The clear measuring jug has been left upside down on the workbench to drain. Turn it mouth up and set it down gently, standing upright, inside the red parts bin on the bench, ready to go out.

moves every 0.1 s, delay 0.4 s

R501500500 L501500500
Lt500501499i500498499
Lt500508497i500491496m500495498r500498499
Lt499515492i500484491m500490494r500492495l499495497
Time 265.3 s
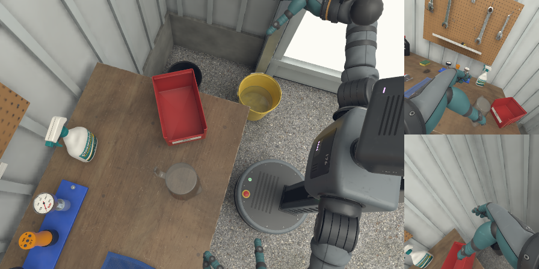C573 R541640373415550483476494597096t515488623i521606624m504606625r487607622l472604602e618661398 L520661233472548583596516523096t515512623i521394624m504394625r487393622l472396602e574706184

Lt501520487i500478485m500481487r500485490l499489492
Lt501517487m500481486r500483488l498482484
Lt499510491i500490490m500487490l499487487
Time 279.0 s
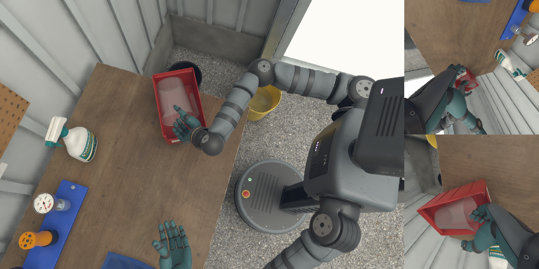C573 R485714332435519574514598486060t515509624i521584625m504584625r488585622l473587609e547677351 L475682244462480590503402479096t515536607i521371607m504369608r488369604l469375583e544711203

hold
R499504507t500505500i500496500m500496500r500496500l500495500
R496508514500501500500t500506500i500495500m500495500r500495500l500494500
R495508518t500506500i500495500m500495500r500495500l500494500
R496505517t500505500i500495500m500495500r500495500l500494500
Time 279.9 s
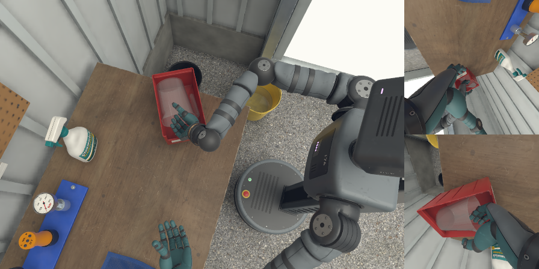C573 R483717337436519574513598486050t515514624i521579625m504580625r488580622l472581609e548678353 L475682244462480590503402479096t515536607i521371607m504369608r488369604l469375583e544711203

Ri500495500m500495500r500495500l500495500
Rt500504500i500495500m500495500r500495500l500495500
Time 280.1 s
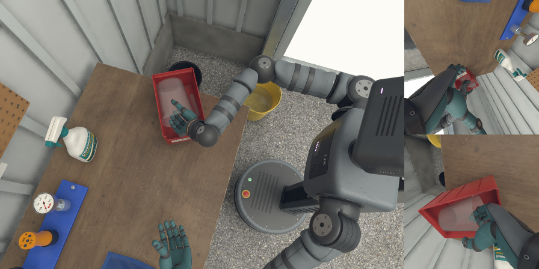C573 R482718340436519574513598486045t515517624i521576625m504577625r488577622l472577609e549679355 L475682244462480590503402479096t515536607i521371607m504369608r488369604l469375583e544711203

Rt500504500i500495500m500495500r500495500l500495500
Rt500504500i500495500m500495500r500495500l500495500
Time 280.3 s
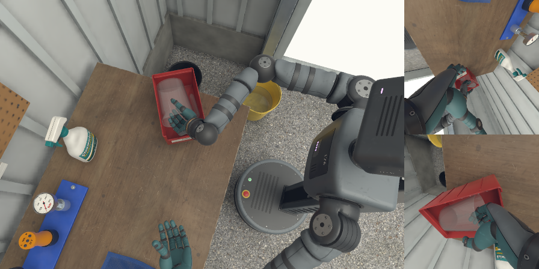C573 R482718341436519574514598486040t515518624i521573625m504574625r488574622l472573609e549679355 L475682244462480590503402479096t515536607i521371607m504369608r488369604l469375583e544711203

Rt500504500i500495500m500495500r500495500l500495500
Rt499504500i500495500m500495500r500495500l500495500
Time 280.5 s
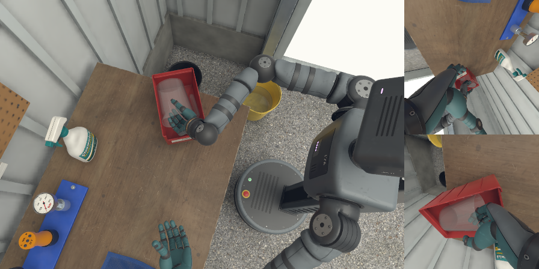C573 R482718341436519574514598486035t515521624i521570625m504571625r488571622l472570609e549679355 L475682244462480590503402479096t515536607i521371607m504369608r488369604l469375583e544711203

Rt499504500i500495500m500495500r500495500l501500500
Rt500504500i500494500m500495500r500495500
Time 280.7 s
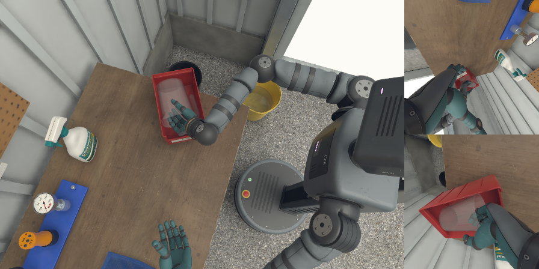C573 R482718341436519574514598486031t515522624i521568625m504568625r488569622l472567609e549679355 L475682244462480590503402479096t515536607i521371607m504369608r488369604l469375583e544711203

Rt500505500i500494500m500495500r500495500l500502500
Rt500505500i500494500m500495500r500494500
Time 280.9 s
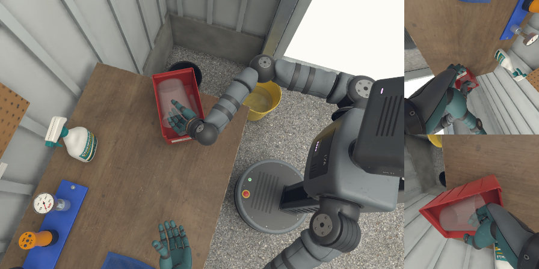C573 R482718341436519574514598486024t516525624i521564626m504564625r488565622l472564609e549679355 L475682244462480590503402479096t515536607i521371607m504369608r488369604l469375583e544711203

Rt500505500i500499500m500495500r500500499
Rt500505500i500500499m500495500r500501499
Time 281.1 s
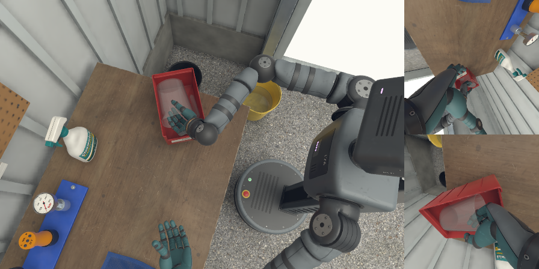C573 R482718341436519574514598486019t515528624i521561626m504561625r488562622l472562609e549679355 L475682244462480590503402479096t515536607i521371607m504369608r488369604l469375583e544711203

Rt500505500m500495500
Rt500505500m500500499
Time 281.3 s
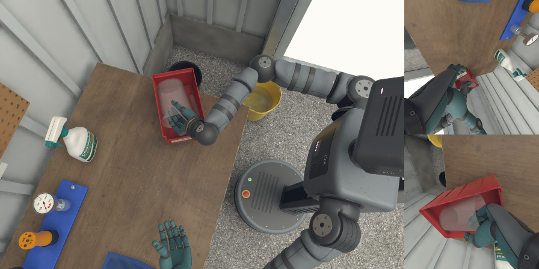C573 R482718341436519574514598486013t515530624i521558626m504558625r488559622l473564609e549679355 L475682244462480590503402479096t515536607i521371607m504369608r488369604l469375583e544711203

Rt500505500
R502499501499501500500t500504498i500498499m500496498
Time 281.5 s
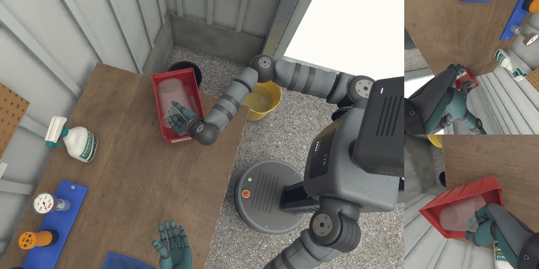C573 R482718341436519574514598486007t515533624i521556626m504556626r487557622l472564609e549679355 L475682244462480590503402479096t515536607i521371607m504369608r488369604l469375583e544711203

R502494501496501500500t501515494i500493498m500492498r500499500l500499500
R502488501494502501500t502516493i500492497
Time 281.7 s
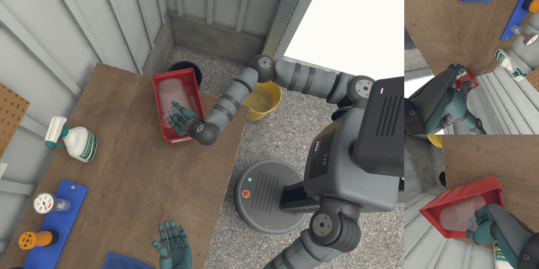C573 R482718341436519574514598486004t515536624i521556625m504554626r487559621l472564609e549679355 L475682244462480590503402479096t515536607i521371607m504369608r488369604l469375583e544711203

R502482502491504501500t502518493i500491497m501492497r500498499
R502478502488505501500t502519492i499491496m501491496r500498499l500499500
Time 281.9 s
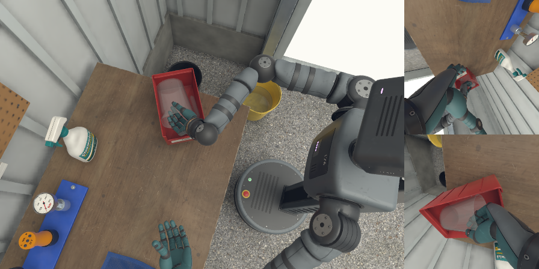C573 R482718341436519574513598486003t515538625i521557625m504555625r487559621l472564609e549679355 L475682244462480590503402479096t515536607i521371607m504369608r488369604l469375583e544711203

R502475503485505502500t502521491i499490496
R502475505484506502500t502523489i499488495m501491495l500499500
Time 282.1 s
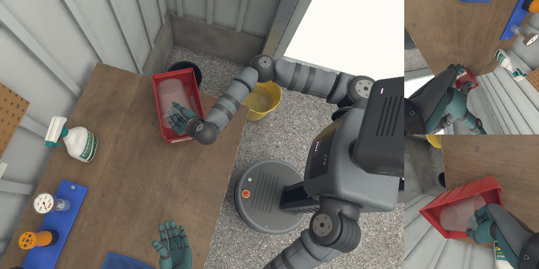C573 R482718341436520574514598485001t515539624i521556625m504554626r487559621l472564609e549678355 L475682244462480590503402479096t515536607i521371607m504369608r488369604l469375583e544711203

R502478507483506501500t502526487i499487494m501490494r500499500l500499500
R503480508483506501500t502526487i499486494l500499500
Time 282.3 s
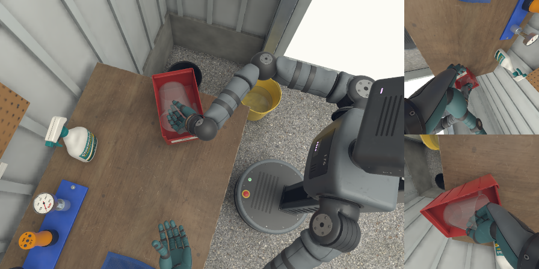C573 R482714341438526574513596477000t516540624i521555625m504553626r487558621l472563609e549677357 L475682244462480590503402479096t515536607i521371607m504369608r488369604l469375583e544711203

R504482509484506502500l500499500
R504485509484506502500t502524488m500489494r500499500l500499500
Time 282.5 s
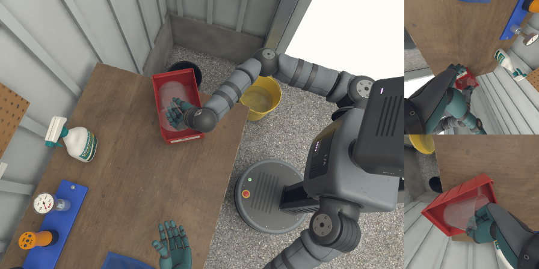C573 R482710341441532574511594469000t516540624i521555624m504553626r487557620l472563609e550674359 L475682244462480590503402479096t515536607i521371607m504369608r488369604l469375583e544711203

R504488510483506502500
R504489511483506502500
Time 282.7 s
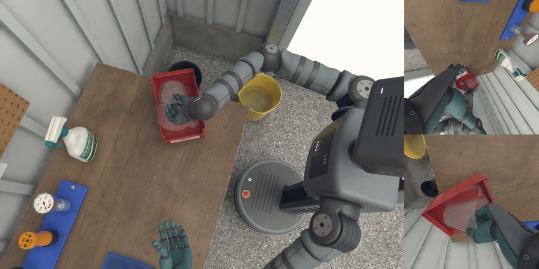C573 R482704343444543571508588453000t516541623i521555625m505553626r487556620l472562609e551673361 L475682244462480590503402479096t515536607i521371607m504369608r488369604l469375583e544711203

R504491512483506501500
R505494513483506501500i500485493m503489494r500499500l500499500
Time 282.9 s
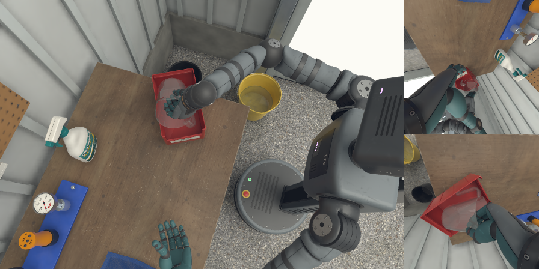C573 R483701344446549568505583444000t516542623i520555625m504553626r487556620l473561609e553672364 L475682244462480590503402479096t515536607i521371607m504369608r488369604l469375583e544711203

R505496513483506502500
R505497513484506502500
